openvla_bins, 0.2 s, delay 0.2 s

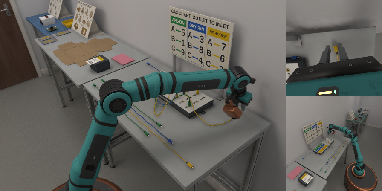R 494 58 1225, 33 62 72, 67 38 -64, 26. Base. Camera 1717, -8 -81 -57

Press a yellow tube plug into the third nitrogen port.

128 130 130 128 128 128 61 128 128 128
